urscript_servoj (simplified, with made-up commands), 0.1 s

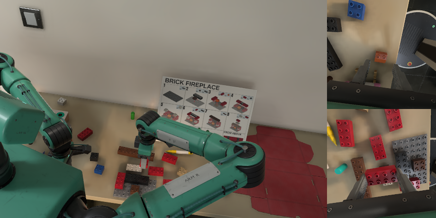R joints 105 44 -116 119 -89 71 -32, 495 -185 85, 1 0 -100, -97 -25 -1, 62. L joints 90 26 -104 138 79 -81 37, 315 62 68, 0 0 -100, -97 -23 0, 50. Torso joints 564. Base. Camera -157 -418 1012, 70 20 -68, 37 -92 11
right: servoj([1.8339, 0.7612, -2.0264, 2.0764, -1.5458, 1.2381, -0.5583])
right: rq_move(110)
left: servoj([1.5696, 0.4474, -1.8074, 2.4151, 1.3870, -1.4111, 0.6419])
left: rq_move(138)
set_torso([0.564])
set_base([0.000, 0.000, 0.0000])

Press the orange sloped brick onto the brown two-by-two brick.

right: servoj([1.8388, 0.8762, -2.0555, 2.1714, -1.5869, 1.2473, -0.5889])
right: rq_move(133)
set_base([0.000, 0.000, -0.0005])
